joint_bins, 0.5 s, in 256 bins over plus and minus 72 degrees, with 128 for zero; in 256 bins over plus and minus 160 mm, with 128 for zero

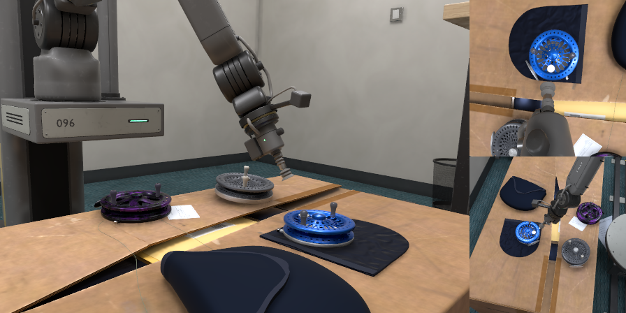R joints 3 52 27 109 -122 18 -72, 572 183 501, 48 17 -86, 34 -94 0, 40. Torso joints 194. Camera 990 -326 644, -73 67 -16, 67 74 3

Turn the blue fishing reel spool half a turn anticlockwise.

126 142 127 115 123 129 128 255 128
